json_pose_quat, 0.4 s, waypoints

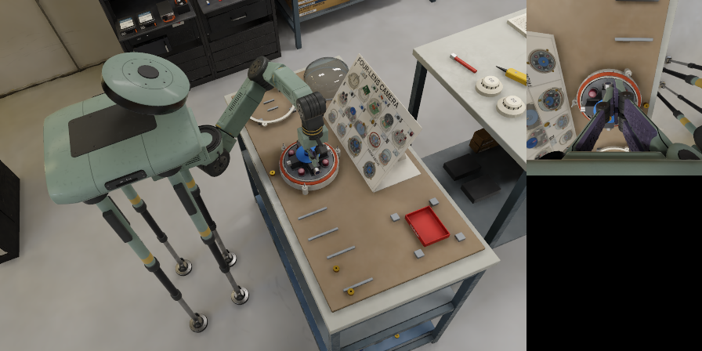R 551 -213 191, 0 0 -100, -100 -1 0, 0. Base. Camera 239 -1041 1312, 9 60 -80, 93 -33 -14
{"arm": {"position": [0.551, -0.213, 0.191], "rotation": [0.001, 0.710, -0.705, -0.002], "gripper": 0.000}, "base": [0.000, 0.000, 0.000]}

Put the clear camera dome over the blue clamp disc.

{"base": [-0.003, 0.078, 0.003]}
